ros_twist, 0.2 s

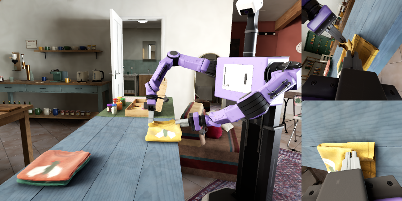R 561 -187 861, 19 34 -92, -45 -80 -39, 3. L 425 -114 854, 78 -59 -19, -31 -11 -94, 4. Base. Camera 1021 829 1197, -40 -90 -19, -91 41 0

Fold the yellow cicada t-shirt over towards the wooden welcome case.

right_twist: {linear: {x: -0.027, y: -0.043, z: -0.039}, angular: {x: 0.06, y: -0.05, z: 0.02}}
right_gripper: {position: 0.004}
left_twist: {linear: {x: -0.026, y: -0.035, z: -0.035}, angular: {x: 0.31, y: -0.23, z: -0.12}}
left_gripper: {position: 0.005}
cmd_vel: {linear: {x: 0.000, y: 0.000}, angular: {z: 0.00}}
